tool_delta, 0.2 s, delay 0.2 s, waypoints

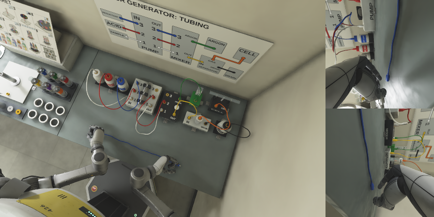R 67 1194 -47, 76 57 -30, 37 0 93, 14, tips 15 30 134, 16 72 136, 7 47 80, -11 43 71. L -416 1193 150, -76 57 31, -38 0 -92, 14, tips 15 -29 134, 16 -72 136, 7 -47 80, -11 -43 71. Base. Camera 1231, 0 97 23, 100 0 0

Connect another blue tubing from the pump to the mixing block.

R512500507501501500501t500499500i500500500m500500500r500500500 L512500507500500499499t500500500i500499500m501501499r500500500 B500500500
